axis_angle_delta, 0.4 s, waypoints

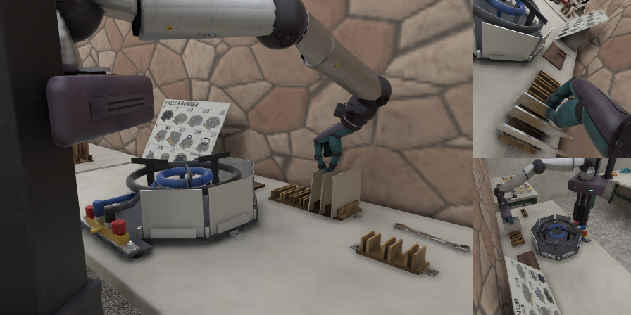R 542 -406 932, 0 0 -100, 59 81 0, 0, tips 15 39 124, 23 53 126, 7 53 125, -10 40 63, -21 39 57. Base. Camera -470 -367 1189, 96 20 -22, 20 -98 -2

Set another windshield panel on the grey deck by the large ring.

position: 0.0 0.1 4.1; gripper: 0.1; thumb: 0.2 1.6 -0.6; index: -0.2 -0.8 -0.4; middle: -0.1 -0.8 -0.4; ring: 0.0 0.0 -0.4; little: 0.0 0.0 -0.3
base: 0.0 0.0 0.0
